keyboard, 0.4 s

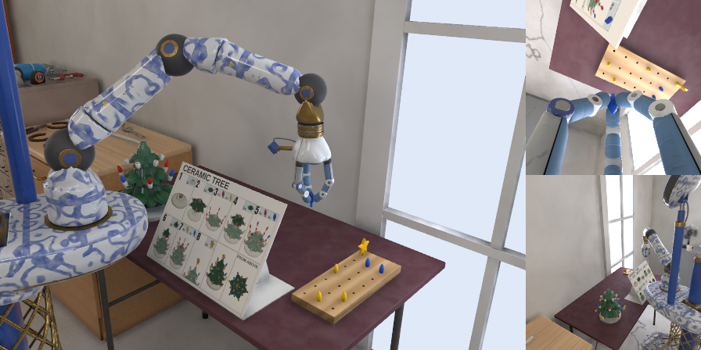R 120 477 1066, 5 100 -4, 74 -1 67, 9, tips 0 -13 146, 10 6 146, -11 6 146. Base. Camera 1514, 0 37 93, 100 -1 0

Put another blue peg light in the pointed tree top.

> a58 r45 w61 k1 l2 x9
